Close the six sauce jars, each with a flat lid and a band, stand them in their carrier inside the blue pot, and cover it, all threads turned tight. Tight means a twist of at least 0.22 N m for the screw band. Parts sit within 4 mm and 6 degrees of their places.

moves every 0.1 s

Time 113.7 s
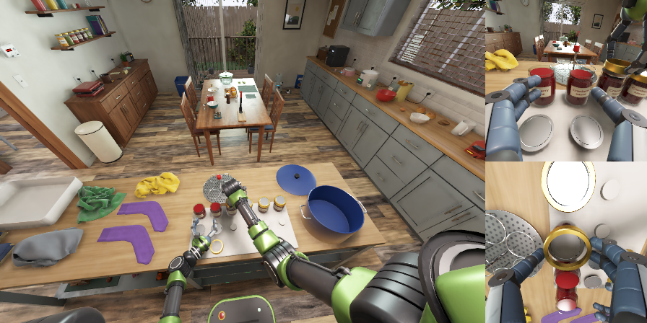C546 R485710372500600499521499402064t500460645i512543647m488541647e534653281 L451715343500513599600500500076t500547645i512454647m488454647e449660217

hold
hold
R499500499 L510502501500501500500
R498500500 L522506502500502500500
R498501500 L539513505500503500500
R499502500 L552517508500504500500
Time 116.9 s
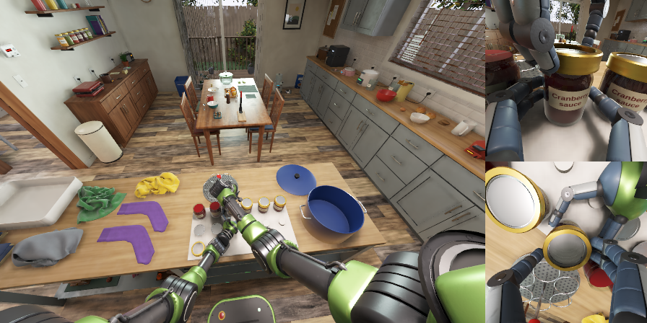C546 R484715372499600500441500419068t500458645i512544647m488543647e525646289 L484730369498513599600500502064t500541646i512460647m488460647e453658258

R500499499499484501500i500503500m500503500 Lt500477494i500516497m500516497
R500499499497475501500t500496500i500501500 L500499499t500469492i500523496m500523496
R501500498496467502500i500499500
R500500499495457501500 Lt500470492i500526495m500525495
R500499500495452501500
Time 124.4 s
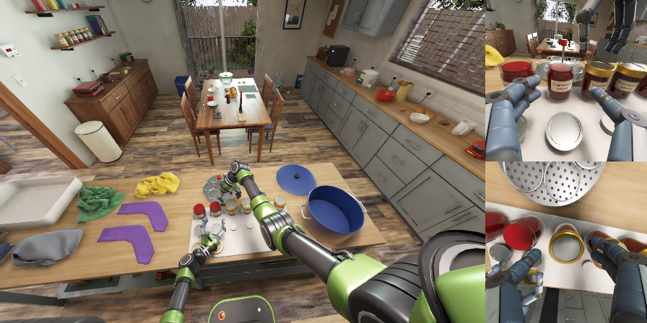C546 R483707375502600500588498548075t500453645i512546647m488546647e531638304 L460719345503514599600500497076t500547645i512454646m488454646e447661220

R500498498500430500500 L463486493500496500500
R499498497502430499500 L478491495500498500500
R500498497505431498500
R500497496507431499500
R501498497506430500500
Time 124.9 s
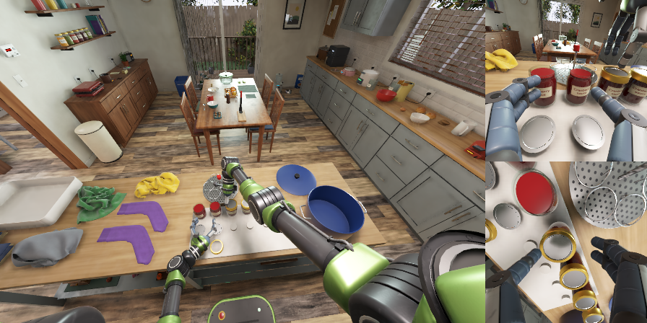C546 R482707375501600505518495598075t500453645i512546647m488546647e521621316 L450715343501514599600500499076t500547645i512454646m488454646e450661217

R501498497504430501500
R502498496501430500500
R503499489497430497500
R504501482494432494500
R504501476496443495500
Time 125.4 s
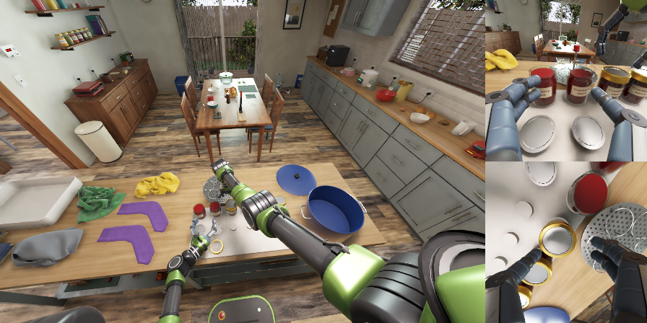C546 R482706373495600504421493561075t500453645i512546647m488546647e515623311 L450715343500514599600500500076t500547645i512454646m488454646e450661217

R505502473498455499500
R507501471501465503500
R507501471501468505500
R509506467501465503500
R509515458501454497500
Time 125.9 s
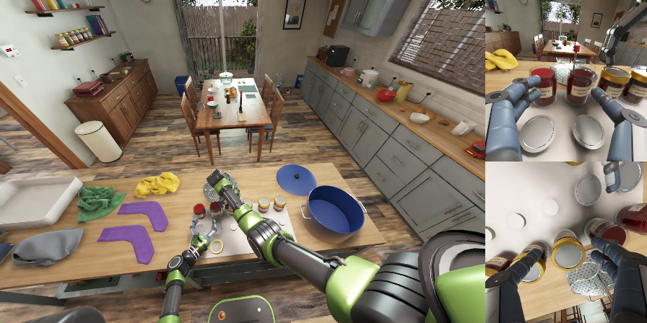C546 R484707363492600500401492514075t500453645i512546647m488546647e522642294 L450715344501514599600500499076t500547645i512454646m488454646e450661218

R508528454502448493500
R507540459502448493500
R506544470501456495500
R504540482501467498500
R502530490500479499500
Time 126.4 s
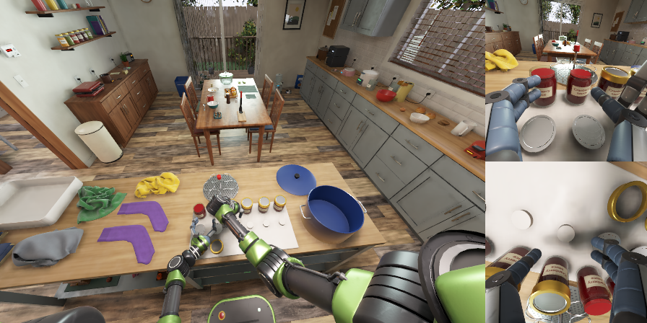C546 R487720348499600499413499450075t500453645i512546647m488546647e530654276 L450715344500514599600500500076t500547645i512454646m488454646e450661218

R502517495501489500500
hold
hold
R500499499
hold
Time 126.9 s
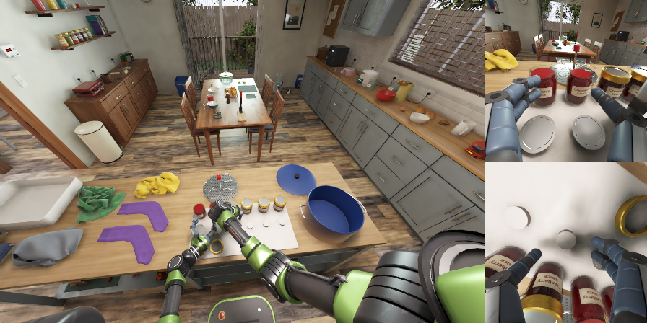C546 R488726346500600499421500438075t500453645i512546647m488546647e531655273 L450715344500514599600500500076t500547645i512454646m488454646e450661218

hold
B500508500
B501521500
B502536500
B502545500
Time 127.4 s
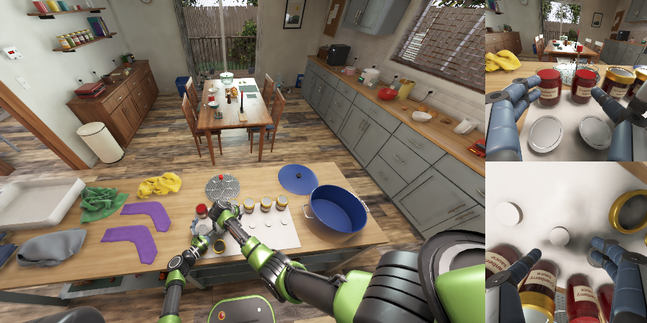C546 R486726346499600499421499438075t500453645i512546647m488546647e525655273 L448715344500514599600501500076t500547645i512454646m488454646e444661218

B502547500
B502541500
B501529500
B500513500
hold
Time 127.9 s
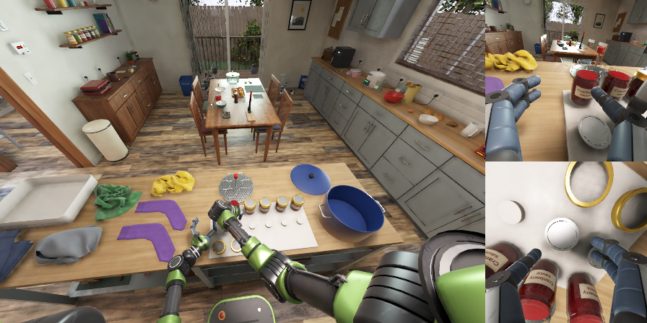C546 R490726347501600500421500438075t500453645i512546647m488546647e536655273 L453716344501514599600499499076t500547645i512454646m488454646e454661218

L508498499
hold
hold
hold
hold
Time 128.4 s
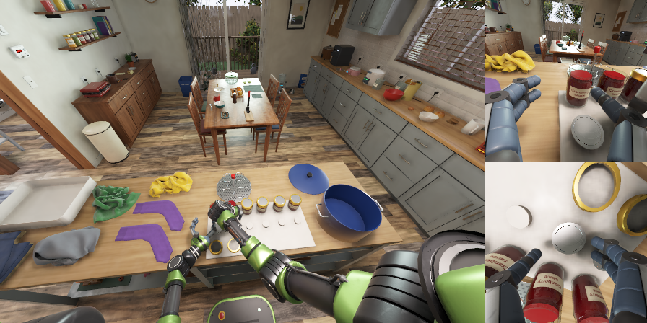C546 R487726347500600499421499438075t500453645i512546647m488546647e530655273 L449715344500514599600500500076t500547645i512454646m488454646e449661218

hold
hold
hold
hold
hold
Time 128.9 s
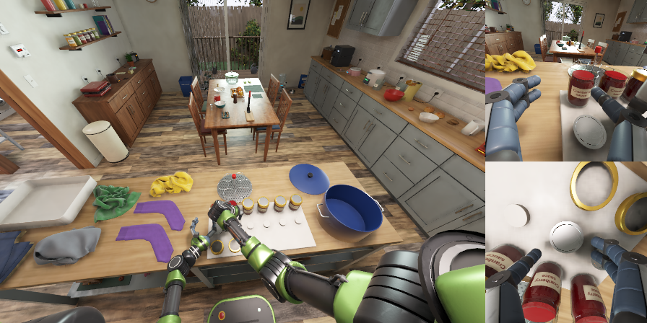C546 R487726347500600499421499438075t500453645i512546647m488546647e531655273 L450715344500514599600500499076t500547645i512454646m488454646e449661218

hold
R501509497
R502519495
R503526494
R503525496
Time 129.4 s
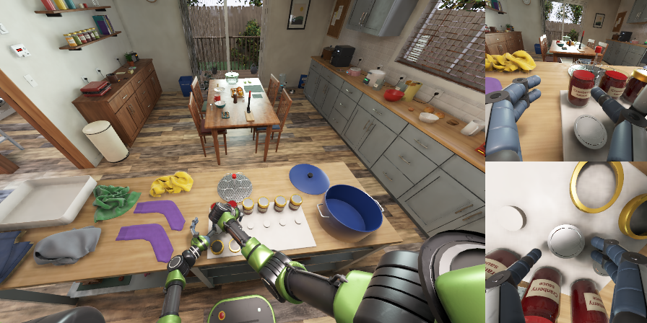C546 R488731346500600499421500438075t500453645i512546647m488546647e531655273 L450715344500514599600500500076t500547645i512454646m488454646e450661218

R502517498
R501509499
hold
hold
hold
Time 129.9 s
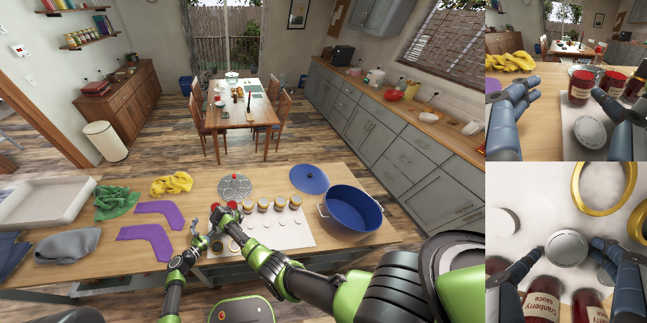C546 R488736345500600499421500438075t500453645i512546647m488546647e530654274 L450715344500514599600500500076t500547645i512454646m488454646e450661218

hold
Rt500506501i500496500m500496500
hold
Rt500505500i500496500m500495500
Rt500505500i500495500m500495500
Rm500495500
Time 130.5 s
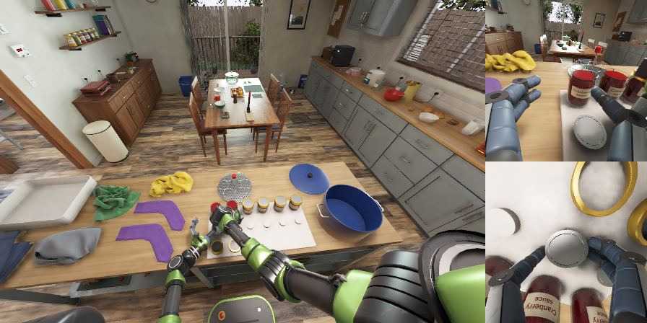C546 R488736345500600499421500438063t500460646i512540647m488540647e530654274 L450715344500514599600500500076t500547645i512454646m488454646e450661218

Rt500502500i500499500m500499500
Rt500503499i500498499m500498499
Rt500504499i500497499
Rm500497500
hold
Ri500497500
hold
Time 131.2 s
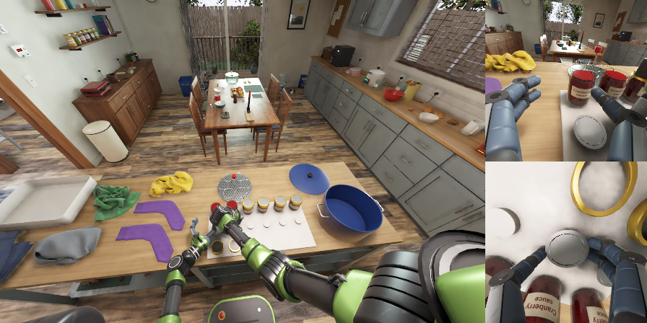C546 R488736345500600499421500438060t500462645i512540646m488539647e530654274 L450715344500514599600500500076t500547645i512454646m488454646e450661218

hold
R501493499
R501485499
R501473499
R501463499
R501453499500500501500
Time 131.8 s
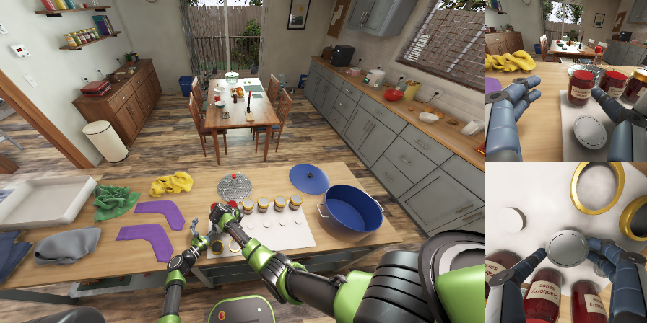C546 R488729345500600500421500438060t500462645i512540646m488539647e532655272 L450715344500514599600500500076t500547645i512454646m488454646e450661218

R502447501
R505445508
R508450517
R512466527
R514484532
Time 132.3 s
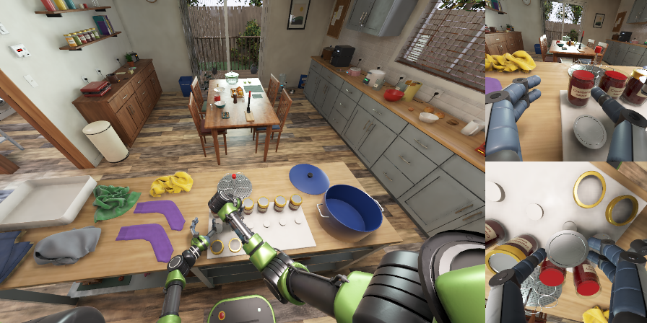C546 R490709350499600500421499438060t500462645i512540646m488539647e533655274 L450715344500514599600500500076t500547645i512454646m488454646e450661218

R513500527
R510509518
R506511509
R502508504501500500500
R499504502
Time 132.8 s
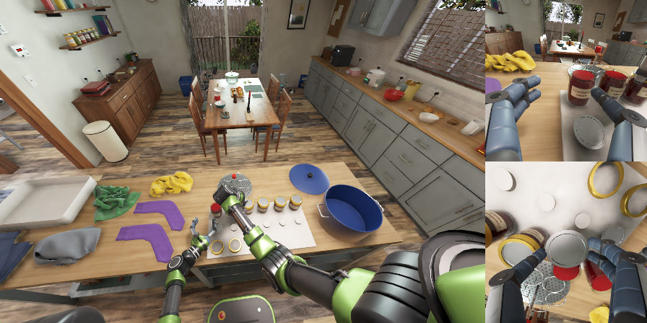C546 R494711358499600499421499438060t500462645i512540646m488539647e532653278 L450715344500514599600500500076t500547645i512454646m488454646e450661218

R499502501
R499501501
hold
hold
hold
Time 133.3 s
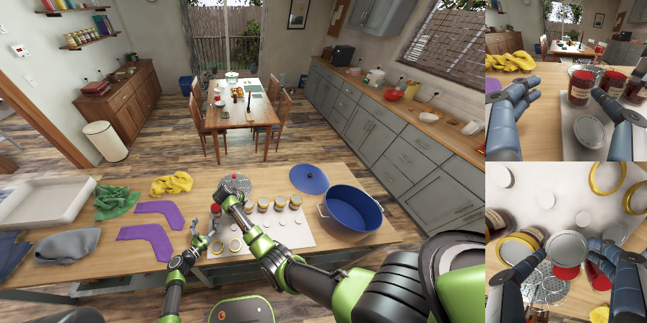C546 R493712359499600500421499438060t500462645i512540646m488539647e532653278 L450715344500514599600500500076t500547645i512454646m488454646e450661218

hold
R497500505
R492501513
R486501524
R482501530
R482501530
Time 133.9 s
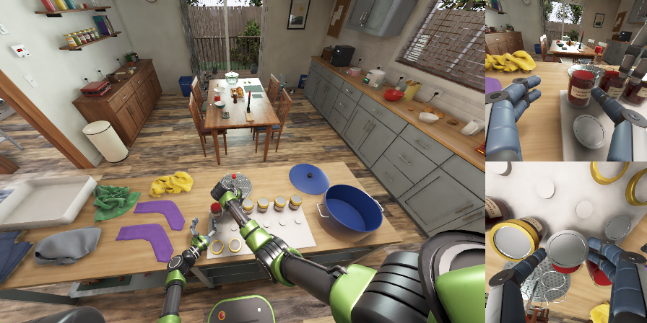C546 R489712365499600500421499438060t500462645i512540646m488539647e527649285 L450715344500514599600500500076t500547645i512454646m488454646e450661218

R485501525
R491503515
R496504507
R500505501
R501505499
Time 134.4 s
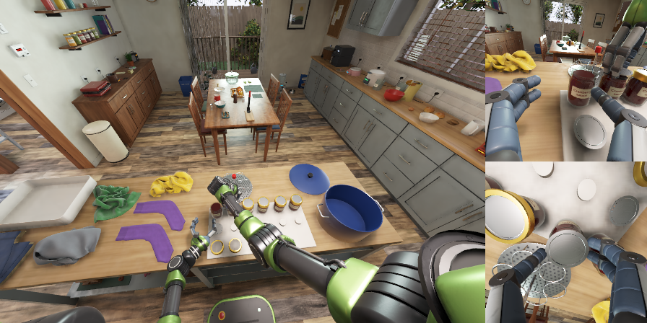C546 R485714371499600500421499438060t500462645i512540646m488539647e522643292 L450715343500514599600500500076t500547645i512454646m488454646e450661218

hold
R501502499
hold
hold
R501500499
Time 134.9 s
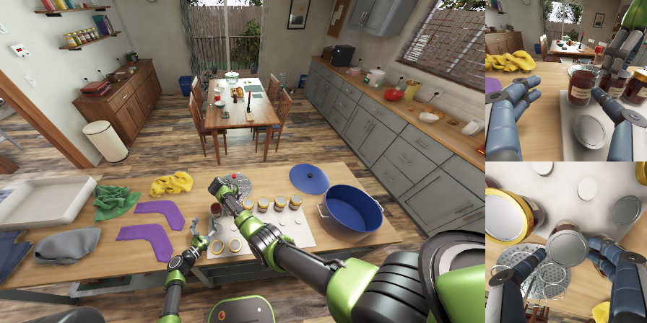C546 R485715372499600500421499438060t500462645i512540646m488539647e522643292 L450715344500514599600500500076t500547645i512454646m488454646e450661218

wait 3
Rt500501500i500498500m500499500
R501497499t500501500i500499500m500499500
R501495499t500498500i500502500m500502500
R501493499t500497500i500503500m500503500
R501489499t500496500i500505500m500505500
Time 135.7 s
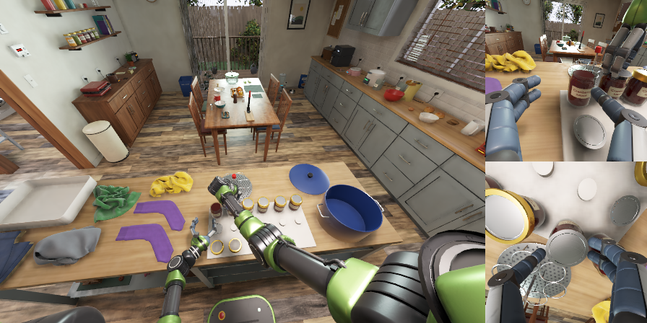C546 R485714372499600500421499438065t500459645i512542647m488541647e522643292 L450715344500514599600500500076t500547645i512454646m488454646e450661218

R501484498500499500500t500491500i500508500m500508500
R501481491500494500500t500491500m500507500
R502482481500486500500
R505487461500477500500
R507491443500470500500
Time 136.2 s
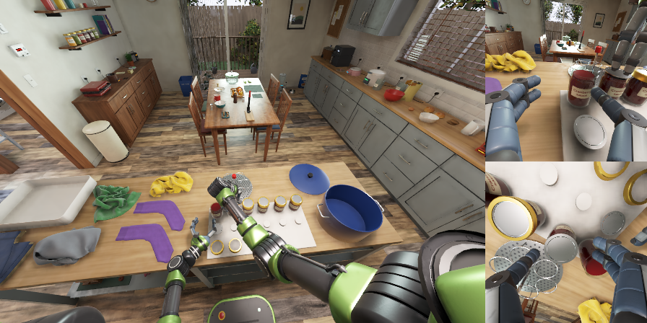C546 R486708364499600500432499426081t500450645i512549647m488548647e526648285 L450715343501514599600500499076t500547645i512454646m488454646e450661218

R509496427500464500500
R511499420500460500500
R511509418500457500500
R510520422501456500500
R508536435501458500500
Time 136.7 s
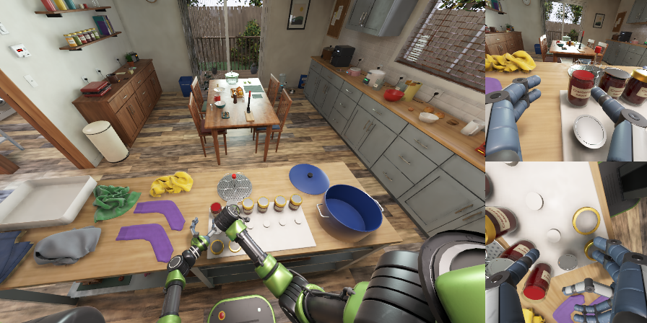C546 R490711334500600500484500401081t500450645i512549647m488548647e545661258 L450715344501514599600500499076t500547645i512454646m488454646e450661218

R506548450500461500500
R504548465500469500500
R503540476500477500500
R502526486500486500500
R501515493
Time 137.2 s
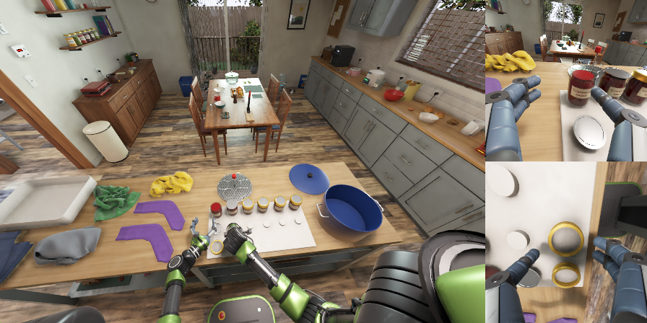C546 R491727321500600500521500402081t500450645i512549647m488548647e557662246 L450715344500514599600500500076t500547645i512454646m488454646e449661218

hold
hold
hold
hold
R500509500
R500518501500501501500
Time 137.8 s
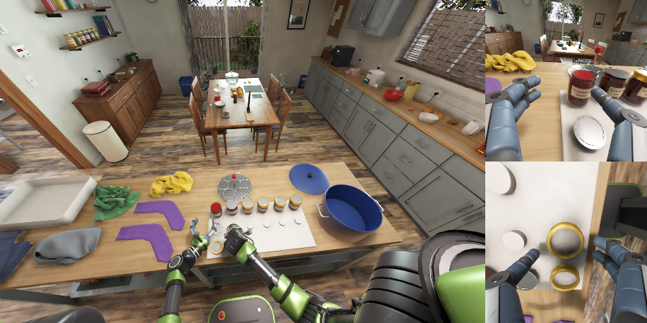C546 R491728321500600500522500402081t500450645i512549647m488548647e557662245 L450715344500514599600500500076t500547645i512454646m488454646e450661219

R500525501
R500524501
R500517500
hold
hold
